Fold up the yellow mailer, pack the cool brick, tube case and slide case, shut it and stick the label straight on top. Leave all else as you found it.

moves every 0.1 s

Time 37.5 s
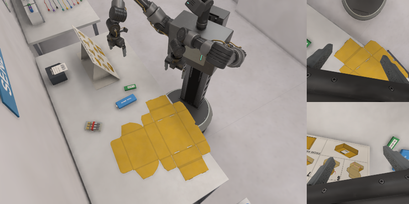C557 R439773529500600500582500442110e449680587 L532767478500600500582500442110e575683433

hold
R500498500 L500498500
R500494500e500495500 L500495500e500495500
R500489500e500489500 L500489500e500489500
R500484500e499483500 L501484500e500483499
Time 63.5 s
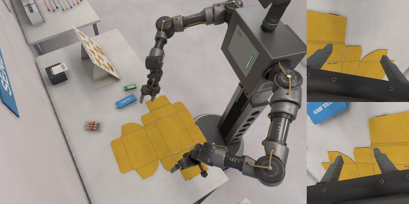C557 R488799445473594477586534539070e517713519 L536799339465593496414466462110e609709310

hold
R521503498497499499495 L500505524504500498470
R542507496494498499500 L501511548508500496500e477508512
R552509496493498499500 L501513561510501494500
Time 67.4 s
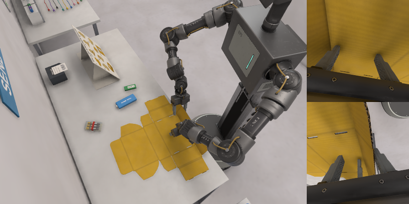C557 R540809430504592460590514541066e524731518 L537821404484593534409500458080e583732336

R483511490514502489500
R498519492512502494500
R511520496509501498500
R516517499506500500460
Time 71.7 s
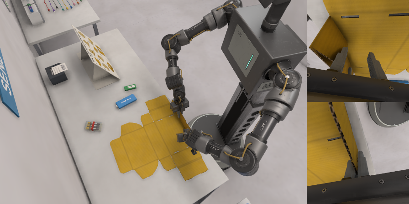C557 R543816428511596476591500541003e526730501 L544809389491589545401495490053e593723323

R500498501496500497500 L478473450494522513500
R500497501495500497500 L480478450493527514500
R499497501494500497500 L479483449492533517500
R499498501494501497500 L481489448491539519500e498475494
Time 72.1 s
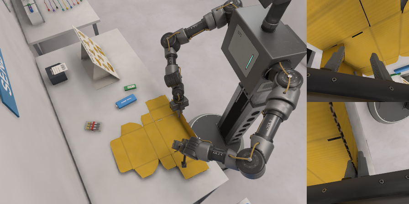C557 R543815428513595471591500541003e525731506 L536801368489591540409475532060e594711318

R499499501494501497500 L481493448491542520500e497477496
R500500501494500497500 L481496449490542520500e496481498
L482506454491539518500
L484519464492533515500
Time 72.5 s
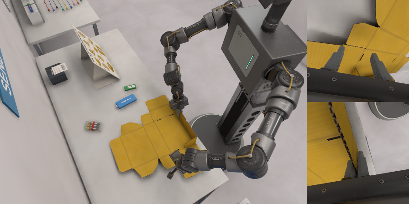C557 R543814428514593467591501541003e525732509 L529800350486592536444463574060e592704317

L489534481495520510500
L494540497
L493526516504501503500
L488505528509500504500
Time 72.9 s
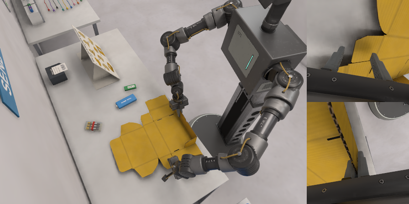C557 R543814428515593467591500541003e525732510 L526813347484592537462460584060e588712322

L486489531507500504500
L488483529502500501500
L488482529495500498500
R501500498498499498500 L488486530489500495500
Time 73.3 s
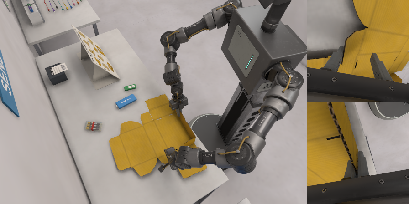C557 R542815429514593466592500540003e525732510 L520807360483591538463459583060e585710324

R501501498500499499500 L488492529484500493500
R501501498502499500500 L488498529481500491500
R501502498504499501500 L487504529482500492500
R501504498505499502500 L487509528485500494500
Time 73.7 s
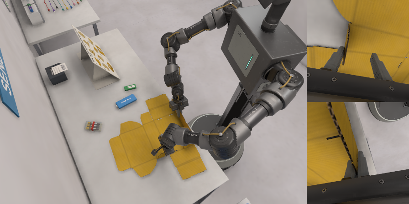C557 R542816428513595471592500540003e525732507 L514807371493599515460484590060e570707337

R502504499506498502500 L489515527488499495500
R501504500506498502500 L490520524491499496500
R501504500 L493524519
R501503500 L495523512
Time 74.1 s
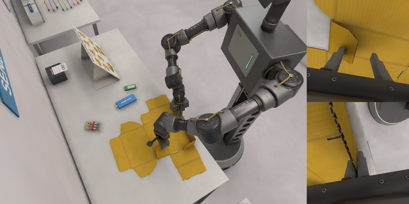C557 R543816428511596474592500540003e526731503 L511815380498600505459495591060e560711355

L498515505
hold
hold
hold
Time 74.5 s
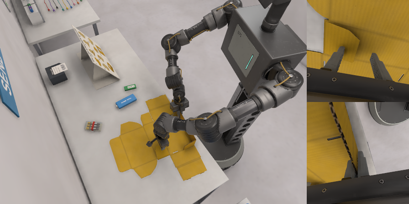C557 R543816427511596474592501540003e526731503 L510817381498600505459495591060e559714358

hold
L503492493
L506484485e504484482
L509484478499501500500
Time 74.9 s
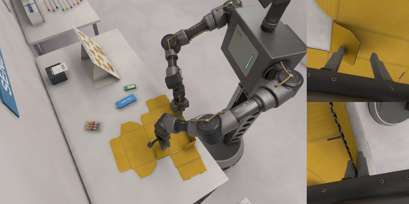C557 R543816427511596474592500540003e526731502 L512814378498600505459495591060e560711354

L510490475499501499495
L509495473499500497500
L507497472500500494500
L505500471501500490495
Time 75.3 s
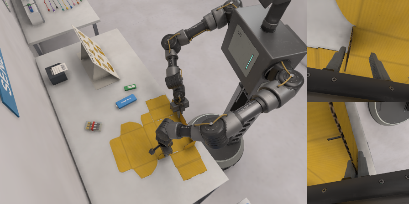C557 R543816427511596475592501540003e526731502 L516811366504600504459498591049e562708348

L502500473502500489500
L500500484501500492495
hold
L501500500500500499496
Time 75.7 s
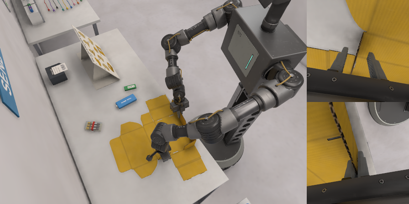C557 R543816427511596475592500540003e526731502 L516811360513599506459500591040e559709354

hold
L500500499500500500495
hold
L499500500500500500495
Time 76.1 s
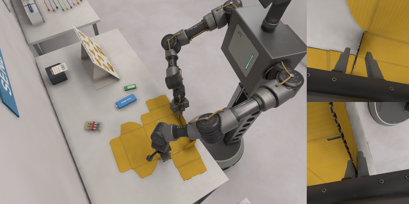C557 R543816427511596475592500540003e526731502 L516811360513599506459500591030e559709354

hold
L500500500500500500495
hold
L500500500500500500495
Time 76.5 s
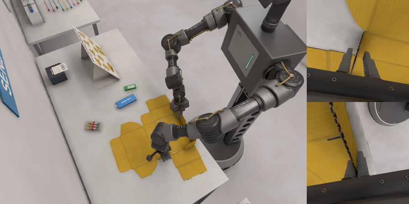C557 R543816427511596475592500540003e526731502 L516811360513599506459500591025e559709354

hold
L500500500500500500495
hold
L500500500500500500495
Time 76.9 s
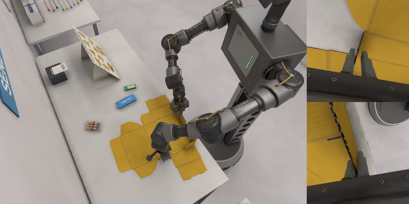C557 R543816427511596475592500540003e526731502 L516811360513599506459500591015e559709354

hold
L500500499500500500497
hold
L500501499500500500497
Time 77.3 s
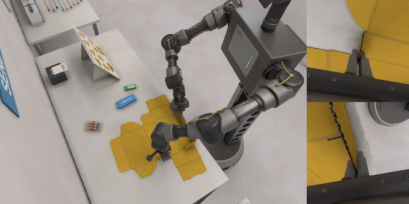C557 R543816427511596475591501541003e526731502 L516811361513599506459499591003e559709354

hold
hold
hold
hold
L504499499495500508505
